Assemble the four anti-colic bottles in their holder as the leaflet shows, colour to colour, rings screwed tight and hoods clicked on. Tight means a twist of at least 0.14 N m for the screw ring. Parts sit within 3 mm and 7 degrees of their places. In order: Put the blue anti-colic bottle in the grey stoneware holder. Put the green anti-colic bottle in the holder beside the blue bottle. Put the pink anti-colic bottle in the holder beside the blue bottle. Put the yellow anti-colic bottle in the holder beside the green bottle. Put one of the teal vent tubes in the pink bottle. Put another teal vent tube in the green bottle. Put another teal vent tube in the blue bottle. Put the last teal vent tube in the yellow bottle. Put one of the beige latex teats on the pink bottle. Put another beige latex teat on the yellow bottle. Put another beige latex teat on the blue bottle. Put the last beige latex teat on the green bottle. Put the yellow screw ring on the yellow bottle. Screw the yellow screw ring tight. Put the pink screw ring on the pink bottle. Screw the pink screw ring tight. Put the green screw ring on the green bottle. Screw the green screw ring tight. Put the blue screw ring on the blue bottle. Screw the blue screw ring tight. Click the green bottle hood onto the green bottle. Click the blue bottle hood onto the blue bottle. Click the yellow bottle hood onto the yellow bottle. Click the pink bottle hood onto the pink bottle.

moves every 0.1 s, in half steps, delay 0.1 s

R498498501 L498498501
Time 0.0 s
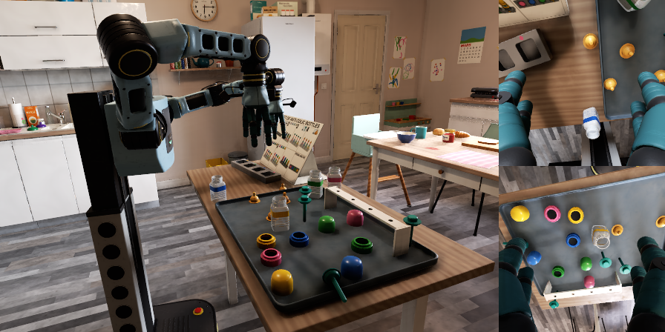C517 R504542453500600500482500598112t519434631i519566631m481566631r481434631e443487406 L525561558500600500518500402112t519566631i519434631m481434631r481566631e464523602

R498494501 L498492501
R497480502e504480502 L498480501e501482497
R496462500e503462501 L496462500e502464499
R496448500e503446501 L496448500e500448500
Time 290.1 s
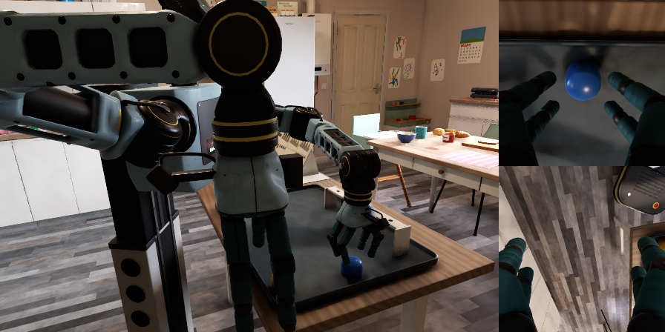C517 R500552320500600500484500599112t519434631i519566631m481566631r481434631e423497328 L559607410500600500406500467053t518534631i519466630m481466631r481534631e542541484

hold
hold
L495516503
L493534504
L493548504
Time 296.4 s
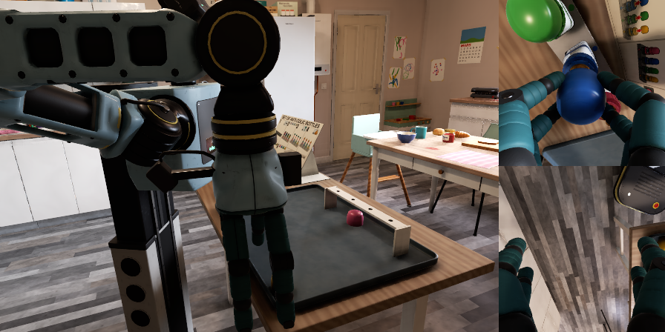C517 R500551320500600500484500599112t519434631i519566631m481566631r481434631e424497328 L508580614499600499600500494031t519523630i519475630m481475631r481523631e452520563

Li502531486m502531486r502471487
Li502531486m502532486r502471487
Li502531487m502532486r502471487
Li502531486m502531486r502471487
L499500498i502531486m502531486r502471487
L500500496i502531486m502531486r502471487
Li502531487m502532486r502471487
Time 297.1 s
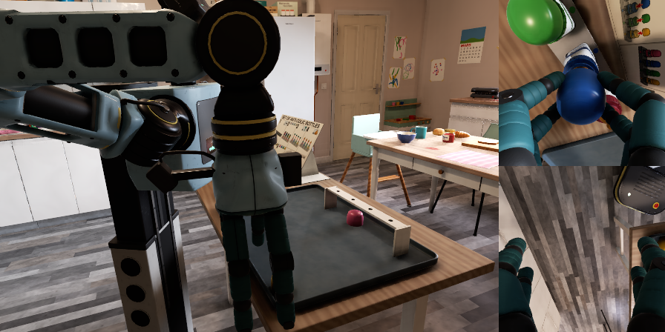C517 R500551320500600500484500599112t519434631i519566631m481566631r481434631e424497328 L508580614499600500600501494031t519523630i519475630m481475631r481523631e452520562

Li502531487m502532486r502471487
Li502531486m502531486r502471487
Li502531486m502531486r502471487
Li502531486m502531486r502471487
Li502531486m502532485r502471487
L499510498i502531486m502532485r502471487
L499528498499500498500i502531486m502531486r502471487
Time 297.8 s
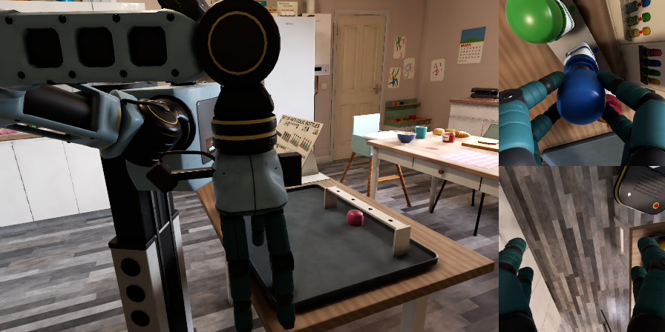C517 R500551320500600500484500599112t519434631i519566631m481566631r481434631e424497328 L508580614499600500600501494031t519523630i519476630m481475630r481523631e452520562

L499542498i502531486m502531486r502471487
L499546498i502531486m502531486r502471487
L499544498i502530486m502531486r502471487
L499536498i502530486m502531486r502471487
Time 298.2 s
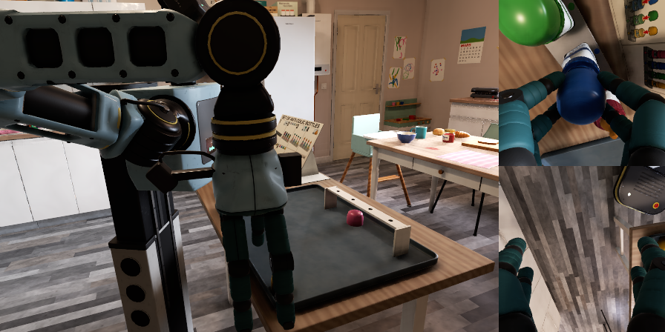C517 R500551320500600500484500599112t519434631i519566631m481566631r481434631e424497328 L508587614500600499600500494031t519523630i519476630m481475630r481524631e452521563

L499526498502500499500i502530486m502531486r502471487
L499516498i502530487m502531486r503471487
L499504498i503530487m503531486r503471487
L500498500i503530487m503531486r503471487
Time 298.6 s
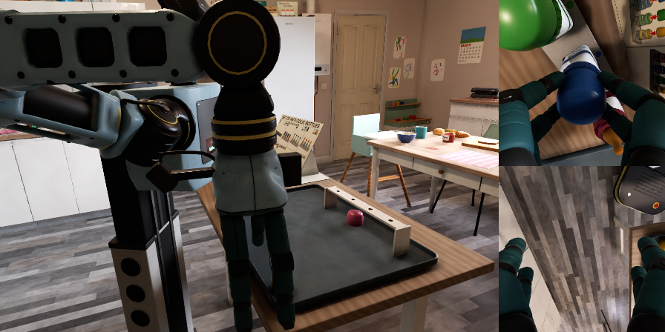C517 R499551320500600500484500599112t519434631i519566631m481566631r481434631e424497328 L507590614500600500600500494031t519523630i519476630m481476630r481524631e452522563

L500492500i503530487m503531486r503471487
L500488500i503530487m503531486r503471487
L500486500i503530487m503531486r503470487
Li503530487m503531486r503470487
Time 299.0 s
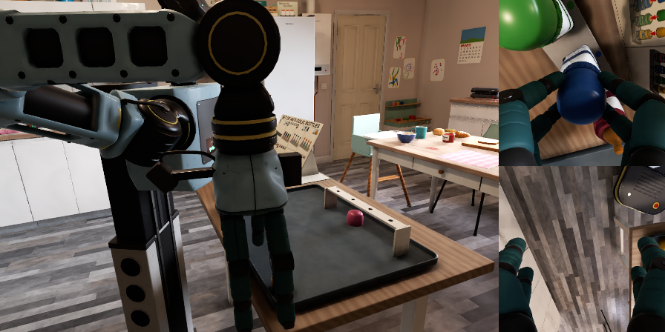C517 R500551320500600499484501599112t519434631i519566631m481566631r481434631e424497328 L507590614500600500600500494031t519523630i519476630m481476630r481524631e452521563

Li503530487m503531486r503470487
Li503530487m503531486r503470487
Li503530487m503531486r503470487
Li503530487m503531486r503470487
Lt498482494i503530487m503531486r503470487
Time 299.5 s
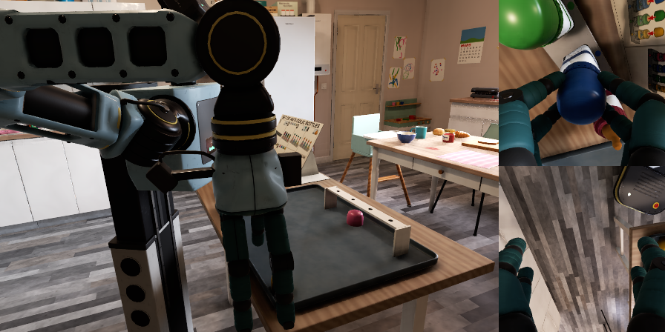C517 R500551320500600500484500599112t519434631i519566631m481566631r481434631e424497328 L507589614500600500600500494031t519523630i519476630m481476630r481524631e452521563

L501504497i503530487m503531486r503470487
L501508497i503530487m503531486r503471487
L501510497t499482494i503530487m503531486r503471487
L500508500t499486496i502523491m502524491r502477491
Lt500495499i501508498m501508498r501492498
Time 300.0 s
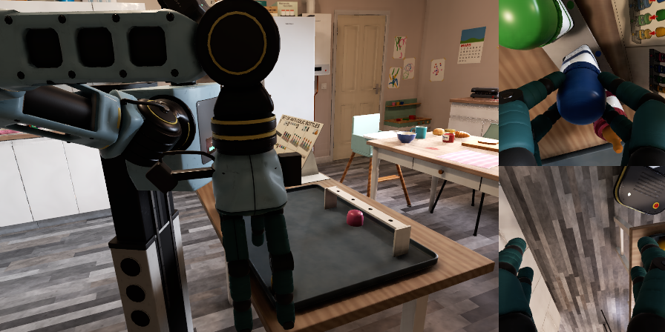C517 R500551320500600500484500599112t519434631i519566631m481566631r481434631e424497328 L507590614500600500600500494032t519524631i519476630m481475630r481524631e452522563

L500502500t500501500i500499500m500499500r500501500
Lt500503500i500497500m500497500r500503500
Lt500505500i500496500m500496500r500505500
Lt500509500i500491500m500492500r500509500
Lt500509500i500491500m500491500r500508500
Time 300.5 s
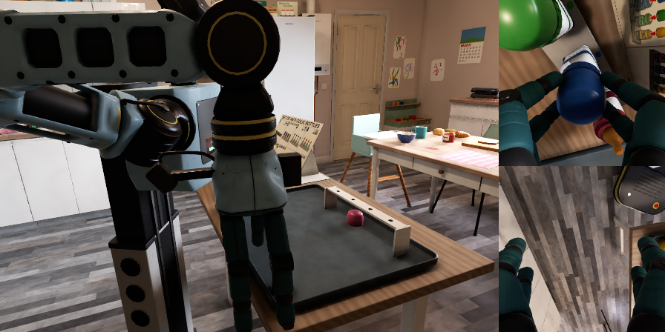C517 R500551320500600500484500599112t519434631i519566631m481566631r481434631e424497328 L507590614500600500600500494040t519528631i519472630m481471631r481528631e452522563

Lt500505500i500494500m500495500r500505500
L499494498i500499500m500499500
L499472498e494500497
L500446496e495496499
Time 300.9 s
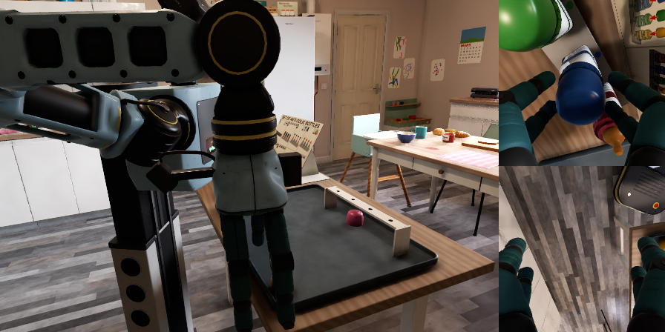C517 R500551320500600500484500599112t519434631i519566631m481566631r481434631e424497328 L508590614500600500600500494053t519535631i519465630m481465631r481534631e452522563

L509420483500502500500
L517408462500504500500
L537418425500508500500
L555438387500512500500e483484491
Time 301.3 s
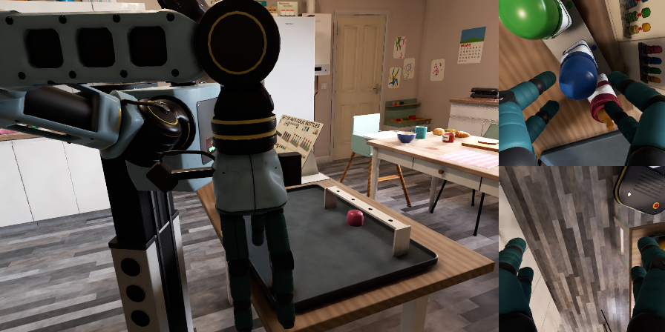C517 R500551320500600499484501599112t519434631i519566631m481566631r481434631e424497328 L509578610501600500600499493053t519535631i519466630m481466631r481534631e450519561

L565460361498514501500e487494494
L568474347498516501500
L567482341498518501500
L562484337497520499500
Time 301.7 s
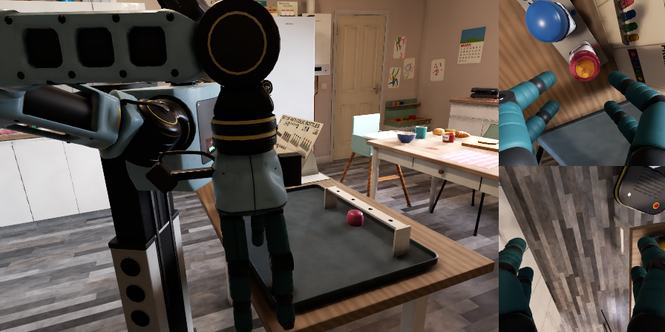C517 R500551320500600499484501599112t519434631i519566631m481566631r481434631e424497328 L519571589500600501599500485053t519535631i519466630m481466631r481534631e448517561

L556486333496522500500e525502511
L553486333496522500500e535506517
L548486331497522499500e553508520
L543486332497524499500e564508523
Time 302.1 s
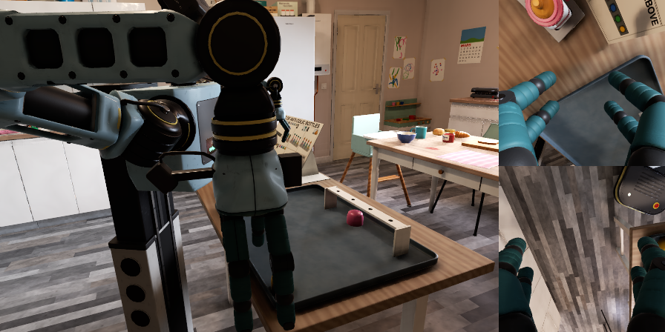C517 R500551320500600500484501599112t519434631i519566631m481566631r481434631e424497328 L529568562500600501596500473053t519535631i519466630m481466631r481534631e454517563

L538486330497524499500e583508523
L532486329497524499500e599512523
L526488325498526501500
L521488326496526500500
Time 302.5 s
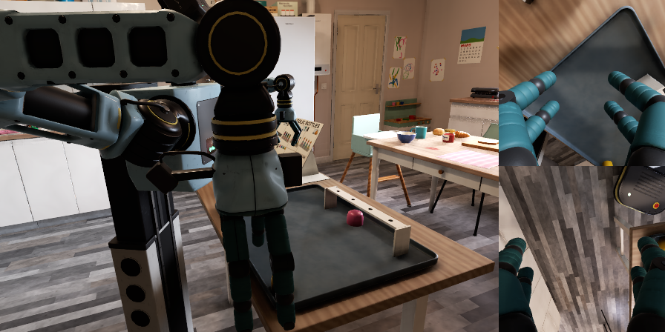C517 R500551320500600500484501599112t519434631i519566631m481566631r481434631e424497328 L535566534501600501592500461053t519535631i519466630m481466631r481534631e469519567

L514488325497528502500
L510486326496528500500
L503486325497528499500
L498486325497528499500
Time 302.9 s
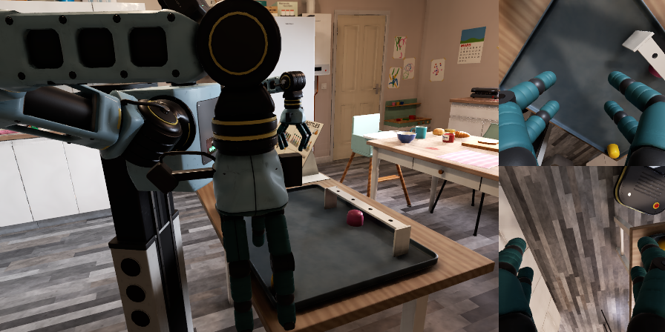C517 R500551320500600499484501599112t519434631i519566631m481566631r481434631e424497328 L538564506500600501585500447053t519535631i519466630m481466631r481534631e496523565

L491486325497528499500e689520407
L485486323497528499500
L479486325498526501500
Re502500499 L473486326498526501500e637482349
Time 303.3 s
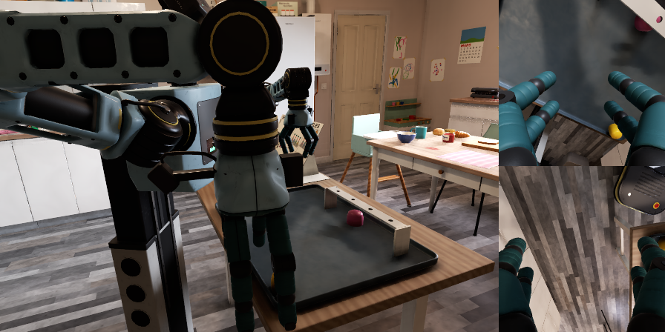C517 R500551320500600499484501599112t519434631i519566631m481566631r481434631e424497328 L537562478501600501576500434053t519535631i519466630m481466631r481534631e526526547

L467486327498526501500e613470337
L463486329497526499500e588458333
L457486331497526499500e565448328
L454488333497526499500e544454329
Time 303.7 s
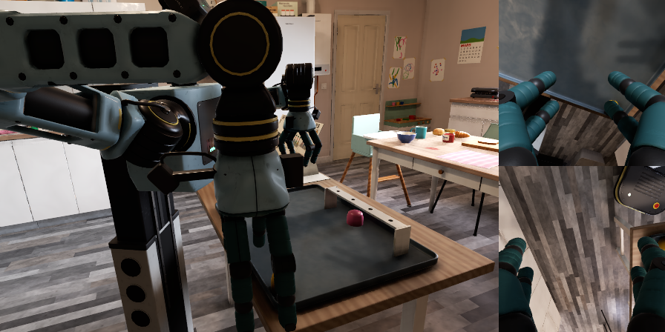C517 R500552320500600499484501599112t519434631i519566631m481566631r481434631e423497328 L532560450500600501565501424053t519535631i519466630m481466631r481534631e542520520

L449492333497526499500e524460326
L446498335497524499500e507476329
L441514338496524500500
L439534348496522500500
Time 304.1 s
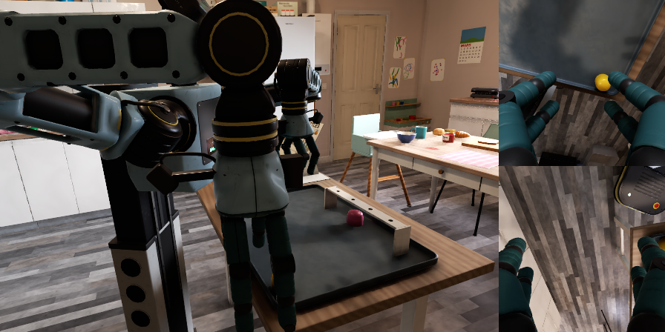C517 R500552320500600500484500599112t519434631i519566631m481566631r481434631e423497328 L524558422500600502554501416053t519535631i519466630m481466631r481534631e545514491

L444568371496522500500
L456602401496520498500
L471634438496518498500
L485654470495518499500
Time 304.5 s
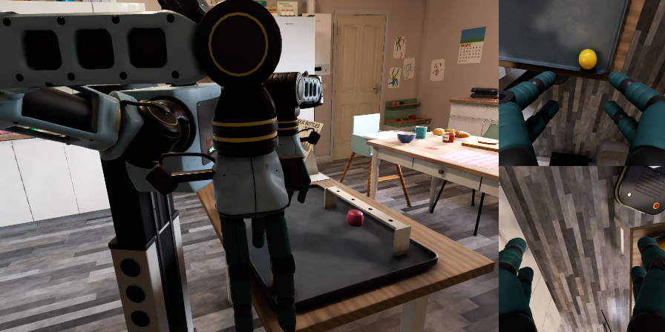C517 R500552320500600500484500599112t519434631i519566631m481566631r481434631e423497328 L516570402500600502543502410053t519535631i519466630m481466631r481534631e540520473

L492664491496516500500e494586485
L496662500496516500500e494590497
L495638503497512499500e492574498
L495606503
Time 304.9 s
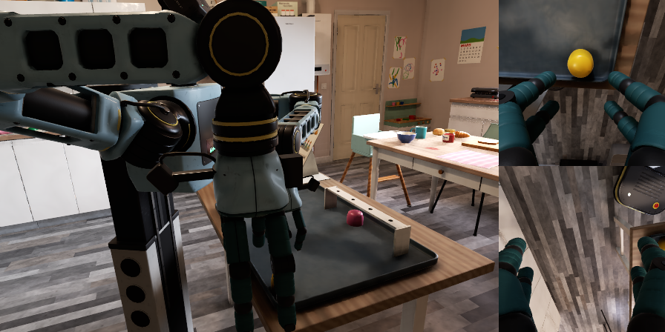C517 R500551320500600500484500599112t519434631i519566631m481566631r481434631e423497328 L515596399500600501535501406053t519535631i519466630m481466631r481534631e539533471

L495566503
hold
hold
hold
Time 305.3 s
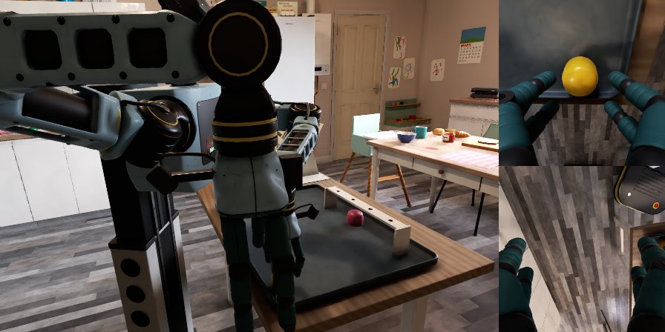C517 R500552320500600500484500599112t519434631i519566631m481566631r481434631e423497328 L515607399500600500533500406053t519535631i519466630m481466631r481534631e539537470

hold
L499500503
hold
hold
L498500504
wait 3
L499516505
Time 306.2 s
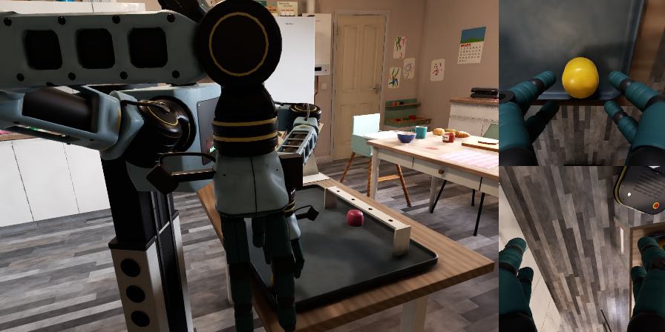C517 R500552320500600500484500599112t519434631i519566631m481566631r481434631e423497328 L515607400500600500533500406053t519535631i519466630m481466631r481534631e539537471

L497534506
L499548505
L498552504
L499546503
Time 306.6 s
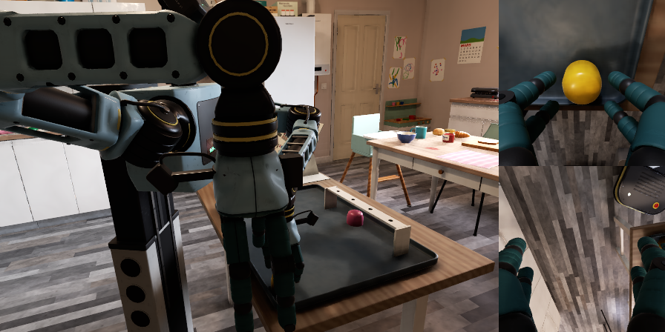C517 R500551320500600500484500599112t519434631i519566631m481566631r481434631e423497328 L514612400500600500533500406053t519535631i519466630m481466631r481534631e538540470

L499534503
L499522503
hold
hold
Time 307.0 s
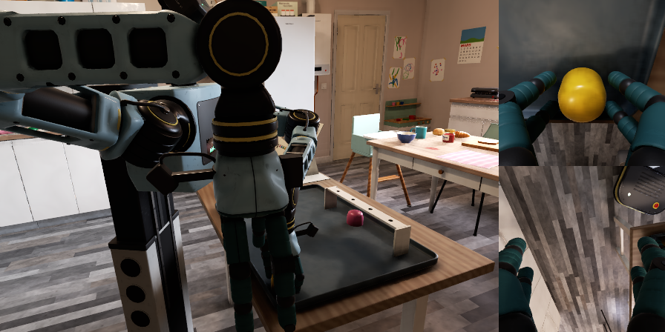C517 R500552320500600500484500599112t519434631i519566631m481566631r481434631e423497328 L515618400500600500533500406053t519535631i519466630m481466631r481534631e537542470

Lt500494500i500506500m500506500r500494500
L497498502t500488500i500512500m500512500r500488500
Lt500488500r500488500
Lt500488500i500511500m500512500r500488500
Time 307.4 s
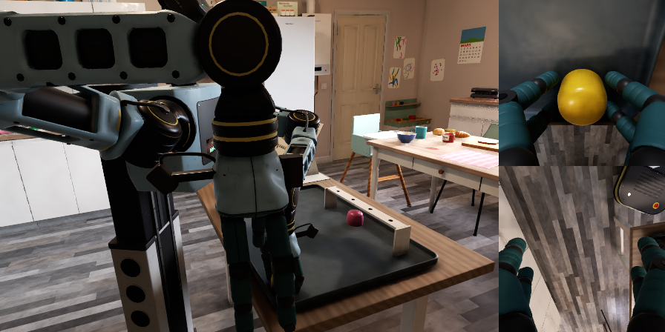C517 R500552320500600500484500599112t519434631i519566631m481566631r481434631e423497328 L515618400500600500533500406038t519527631i519472631m481473631r481528631e537542470

Lt500497499i500504499m500505499r500495499
Lt500490496i500517494m500518494r500483494
Lt499483493i500529488m500529488r500472488
Lt499480492i500531487m500532486r500469486
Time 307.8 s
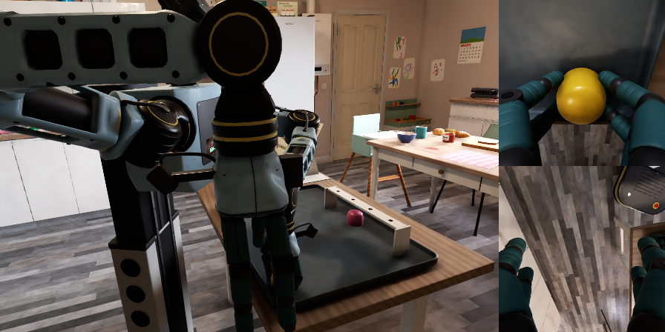C517 R500552320500600500484500599112t519434631i519566631m481566631r481434631e423497328 L514618400500600500533500406033t519524630i519475630m481475631r481525631e537542470

hold
hold
L500472504
L504444514500498500500
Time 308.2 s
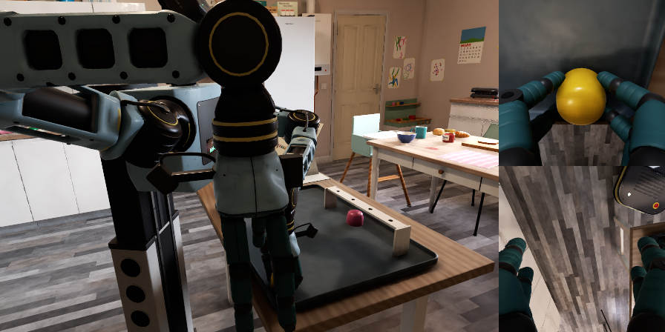C517 R500552320500600500484500599112t519434631i519566631m481566631r481434631e423497328 L514618400500600500533500406031t519523630i519475630m481475631r481524631e537542470

L513416546500490500500
L522404582500482500500
L530402612500474500500
L536406625500472500500
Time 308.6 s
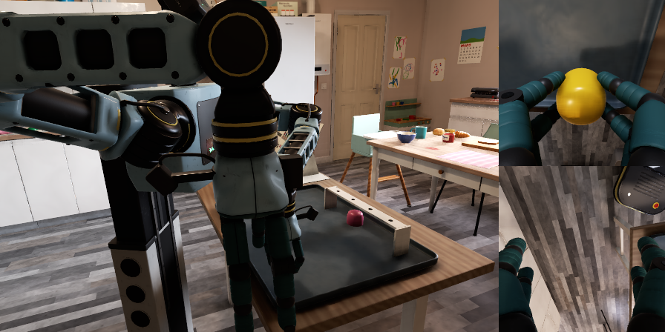C517 R500552320500600500484500599112t519434631i519566631m481566631r481434631e423497328 L517605408500600499539499408031t519523630i519475630m481475631r481524631e543534482

L531424614501476502500
L524442590503482501500
L513466555
L504482528
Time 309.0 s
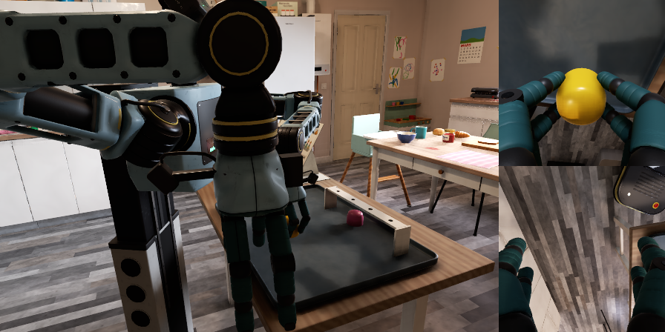C517 R500551320500600500484500599112t519434631i519566631m481566631r481434631e423497328 L522593425501600499550498414031t519523630i519475630m481475631r481524631e546528498

L500494512503498501500
hold
Lt500482494
hold
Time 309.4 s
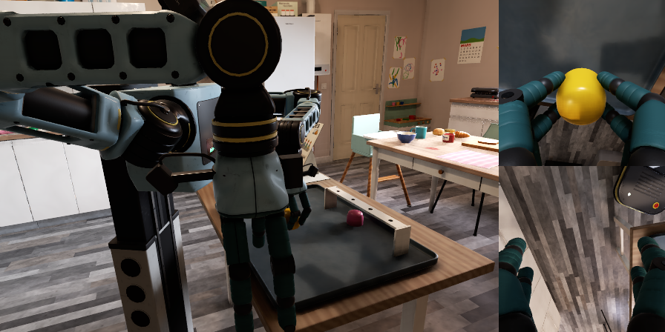C517 R500552320500600500484500599112t519434631i519566631m481566631r481434631e423497328 L523592427500600500552500414031t519523630i519475630m481475631r481524631e546528499

L499498503 B498503500
B493513500
L498498504 B485526500
B478537500
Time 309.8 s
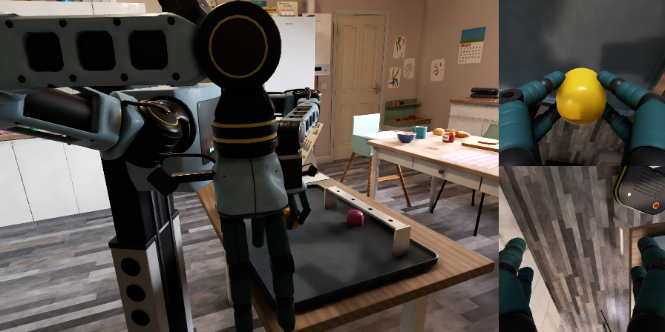C517 R499552322500600500484500599112t519434631i519566631m481566631r481434631e421497334 L522592430500600501552501414031t520522630i519475630m481476631r481524631e544528506

B474545500
B472549500
B472549500
B475544501
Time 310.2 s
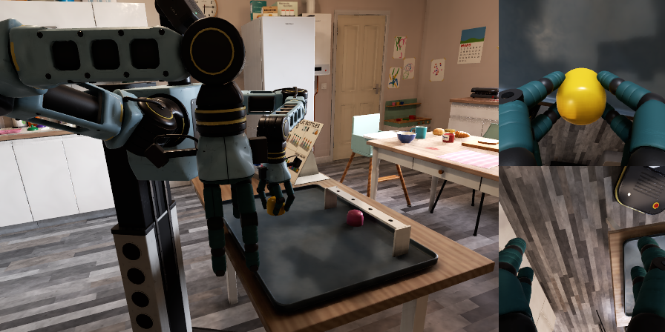C517 R490551346500600499484501599112t519434631i519566631m481566631r481434631e413497356 L513592453500600500552500414031t520522630i519475630m481476631r481524631e536528528

B480535501
B487522500
B495509500
hold
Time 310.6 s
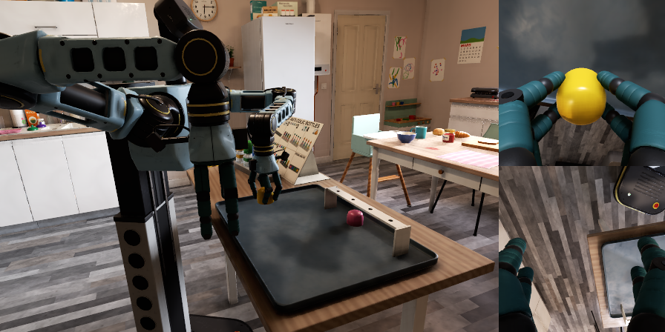C517 R486551361500600499484501599112t519434631i519566631m481566631r481434631e410497368 L509592468500600499552499414031t520522630i519475630m481476631r481524631e532528539

hold
hold
hold
hold
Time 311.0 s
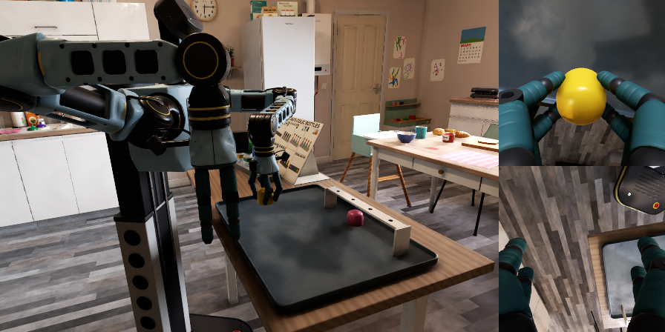C517 R487552359500600500484500599112t519434631i519566631m481566631r481434631e410497368 L509592466500600500552500414031t520522630i519475630m481476631r481524631e532528539

hold
hold
hold
L498472501500496500500
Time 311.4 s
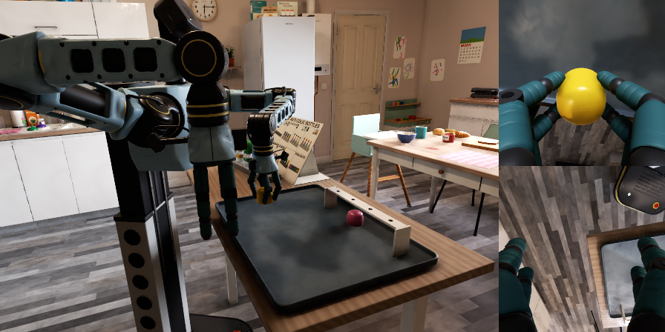C517 R486552359500600500484500599112t519434631i519566631m481566631r481434631e410497368 L509592467500600500552500414031t520522630i519475630m481476631r481524631e532528539

L498442504500492500500
L498398504500484500500
L499366503500478500500
L498344501500472500500
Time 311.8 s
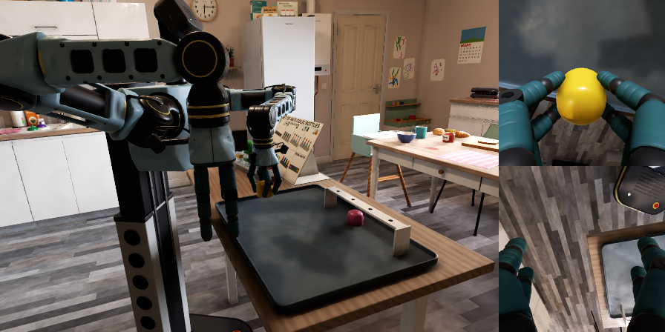C517 R486551360500600500484500599112t519434631i519566631m481566631r481434631e410497368 L509581467500600500557500418031t520522630i519475630m481476631r481524631e532522540

L499334503500468500500
L498334508500466500500
L501340522501464502500t499483495i501531487m501531486r501470487
L508364558501464502500e475420549
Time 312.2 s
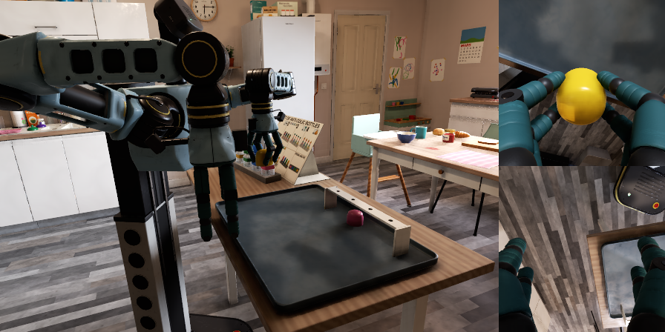C517 R486552359500600500484500599112t519434631i519566631m481566631r481434631e410497368 L509555467501600499570499429031t520523630i519475630m481476631r481524631e530509540

L516394595501462502500e468434593
L521432631501458502500e461464629
L523464655501456502500e453498650
L521494668503454501500
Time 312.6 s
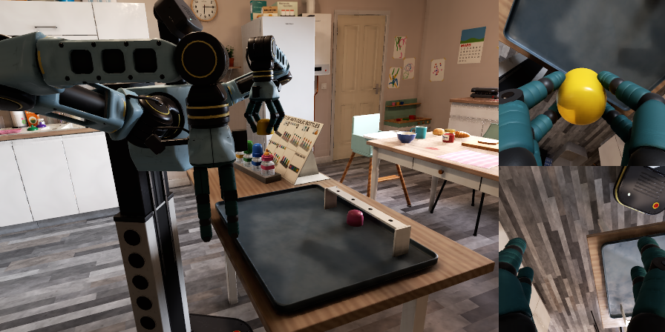C517 R486552359500600500484500599112t519434631i519566631m481566631r481434631e410497368 L512539482500600499584499446031t519523630i519476630m481476631r481524631e525502559

L519512672503452501500
L513522673503450501500
L507528672503450501500
L503530672503448501500
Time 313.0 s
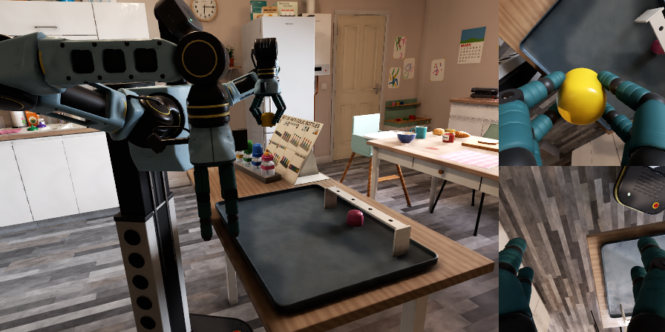C517 R486551359500600500484500599112t519434631i519566631m481566631r481434631e410497368 L516540509501600498596499470031t519523630i519476630m481476631r481524631e510510586

L498532672503448501500
L494532672504448502500
L489532673504448502500
L484530671504448502500
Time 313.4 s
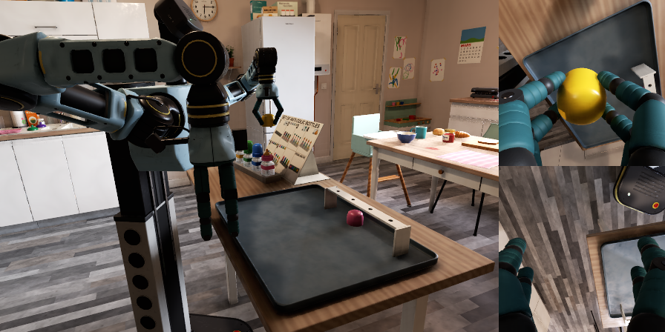C517 R486551360500600500484500599112t519434631i519566631m481566631r481434631e410497368 L517545537500600498600500499031t519523630i519476630m481476631r481524631e484520604

L481530671503448501500
L474532670503448501500e319518503
Re501492502 L469532670503448501500e324488484
L465532671504450500500e337454465
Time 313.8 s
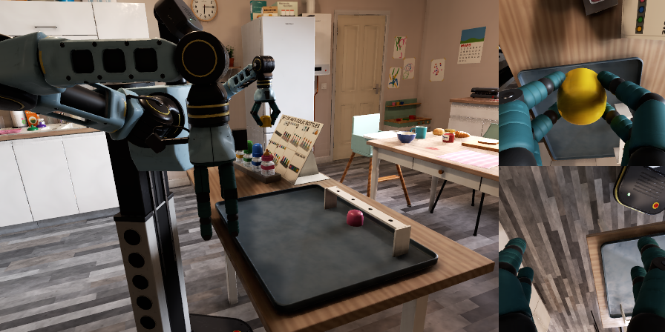C517 R486551360500600500484500599112t519434631i519566631m481566631r481434631e410496368 L515550564500600497596501528031t519523630i519476630m481476631r481524631e454525606

L461530671505450501500e356430454
L458526670507452500500
L452526669506454499500
L450528668506454499500
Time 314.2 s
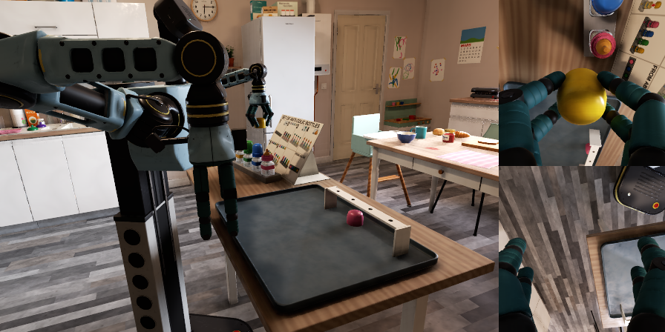C517 R486551360500600500484500599112t519434631i519566631m481566631r481434631e410496368 L509555591500600498585501553031t519523630i519476630m481476631r481524631e434516600

L444530667504456500500
L438532663503458501500e475498485
L435532663503460501500e483506491
L432534658503462501500e494506497
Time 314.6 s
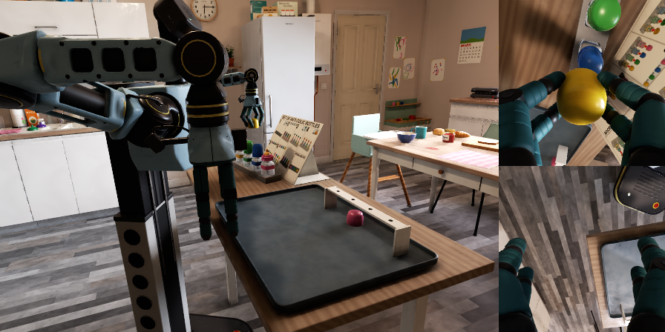C517 R486551360500600500484500599112t519434631i519566631m481566631r481434631e410496368 L501560618501600498570501572031t519523630i519476630m481476631r481524631e428515597

L430540654505464501500e505508504
L430558642505468501500
L436574625504472502500
L452582588504478502500
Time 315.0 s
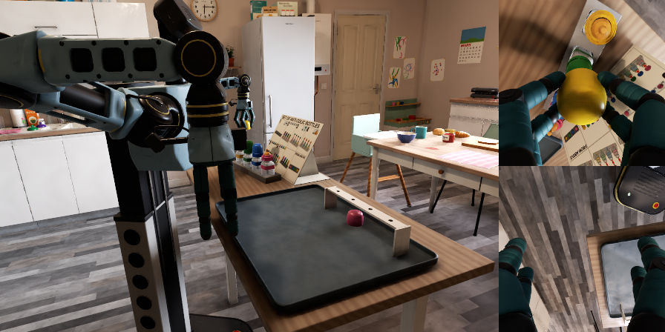C517 R486551360500600500484500599112t519434631i519566631m481566631r481434631e410496368 L491568643501600498554501584031t519523630i519476630m481476631r481524631e430517598

L470576552
L485552522505492501500
L493528508
Lt499483494i501530487m501531486r501470487
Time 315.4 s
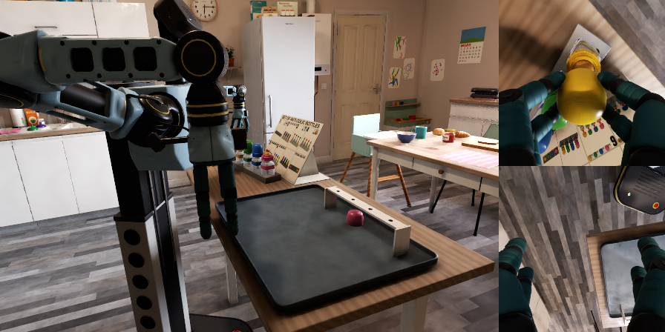C517 R486551360500600500484500599112t519434631i519566631m481566631r481434631e410496368 L486579652500600499548501588031t519523630i519476630m481476631r481524631e431519599

Li501530487m501531486r501470487
Li501530487m501531486r501470487
Li501530487m501531486r501470487
Li501530487m501531486r501470487
Li501530487m501531486r501470487
L501498497i501530487m501531486r501470487
